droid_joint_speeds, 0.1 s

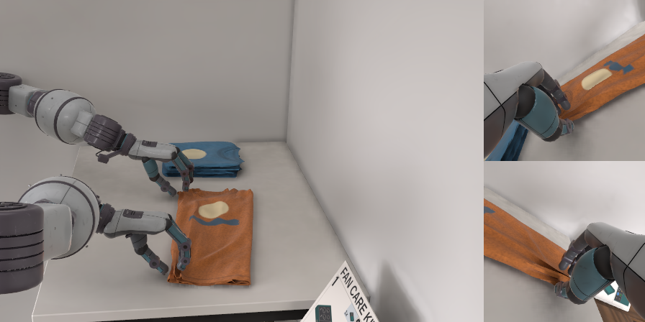R joints 140 38 -115 129 -155 89 -69, 735 -78 37, 44 -8 -89, 88 -14 45, 24, tips 21 36 153, 30 80 154, 6 80 155. L joints 106 75 -77 124 27 -46 65, 768 311 35, 44 -5 -89, -89 12 -45, 19, tips 21 -39 153, 30 -78 154, 6 -78 154. Torso joints 268. Base. Camera 701 -1262 775, 14 91 -39, 99 -14 3

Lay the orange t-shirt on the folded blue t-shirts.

[0.07, 0.04, 0.14, -0.04, 0.46, -0.14, -0.15, 0.77, 0.000, 0.019, 0.000, 0.000, -0.020, 0.001, 0.000, -0.010, 0.001, 0.18, -0.03, 0.00, -0.06, 0.59, -0.18, -0.38, 0.81, 0.000, 0.000, 0.000, 0.000, 0.016, 0.000, 0.001, 0.015, 0.000, 0.000, 0.000, 0.000, 0.00]
